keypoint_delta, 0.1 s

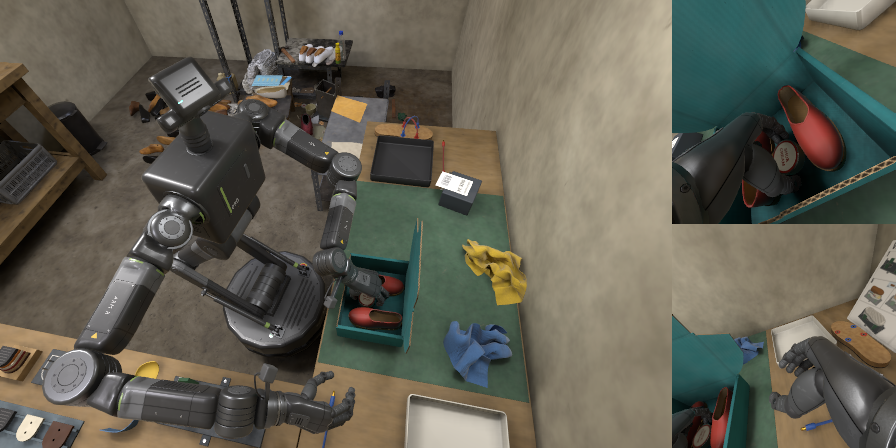R -36 790 128, 51 61 61, 77 0 -64, 40, tips 15 20 124, 21 74 125, 4 75 125, -13 75 122, -27 77 109. L 43 962 397, 1 100 5, -98 0 18, 59, tips 15 -10 125, 24 -83 125, 6 -84 125, -10 -40 64, -22 -39 56. Base. Camera 981, -4 81 58, 100 5 0

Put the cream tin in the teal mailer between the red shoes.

R500500500496500503503500497t500500500i500500500m500500500r500500500l500500501 L500498500496500501505500500t500500500i500500500m500500500r500500504l501500502 B500500500
